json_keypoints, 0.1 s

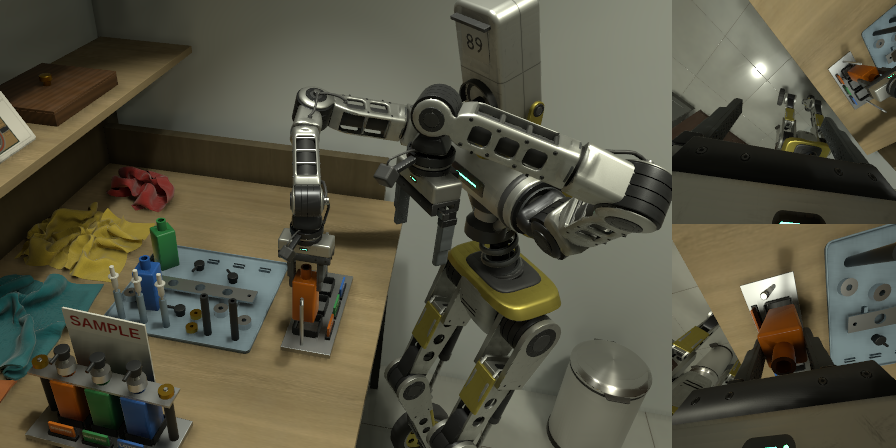R 439 -67 141, 0 -1 -100, 81 -59 0, 50. L 370 236 443, 0 0 -100, 0 -100 0, 110. Base. Camera 820 892 977, -35 -76 -55, -92 40 4
{"right": {"points": [439.0, -66.6, 260.9, 410.9, -46.9, 140.7, 467.3, -87.6, 141.0]}, "left": {"points": [369.6, 235.7, 563.1, 369.8, 170.6, 443.1, 369.7, 300.6, 443.0]}, "base": [0.0, 0.0, 0.000]}

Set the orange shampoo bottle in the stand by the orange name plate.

{"right": {"points": [437.8, -61.0, 257.4, 411.3, -42.3, 137.2, 464.8, -80.7, 137.5]}, "left": {"points": [369.5, 235.3, 563.1, 369.7, 170.3, 443.2, 369.7, 300.3, 443.1]}}
